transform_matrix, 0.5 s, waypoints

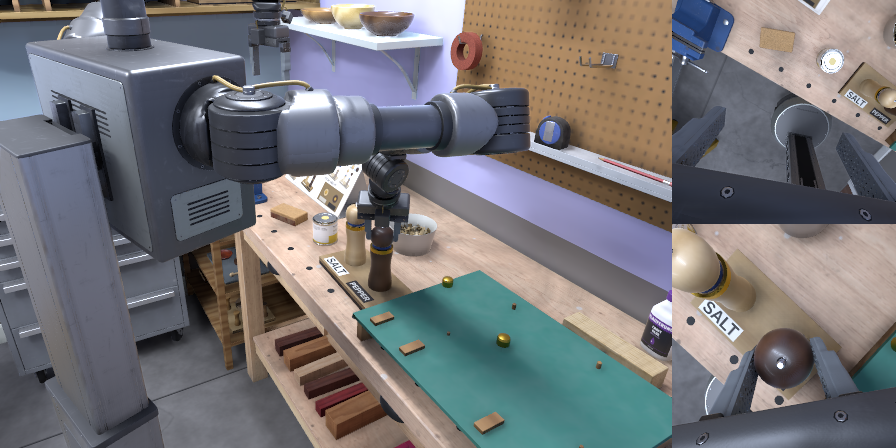R 513 -140 166, 31 23 -92, 58 -81 -1, 51. L 555 290 468, 0 0 -100, 0 -100 0, 110. Base. Camera -319 -783 725, 65 61 -45, 69 -72 1
right matrix: 0.752 0.584 0.305 0.513 0.539 -0.812 0.227 -0.140 0.380 -0.006 -0.925 0.166; gripper: 0.051
left matrix: 1.000 0.000 0.000 0.555 0.000 -1.000 0.000 0.290 0.000 0.000 -1.000 0.468; gripper: 0.110
base: 0.000 0.000 0.000

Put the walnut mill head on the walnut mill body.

right matrix: 0.753 0.584 0.304 0.513 0.542 -0.812 0.219 -0.140 0.374 0.000 -0.927 0.166; gripper: 0.072
